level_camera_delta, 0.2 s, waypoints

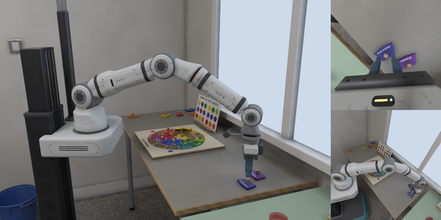R 304 519 994, -1 100 0, 20 0 98, 30. Base. Camera 575, -1 26 97, 100 2 0

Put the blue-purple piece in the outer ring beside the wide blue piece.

R500514501
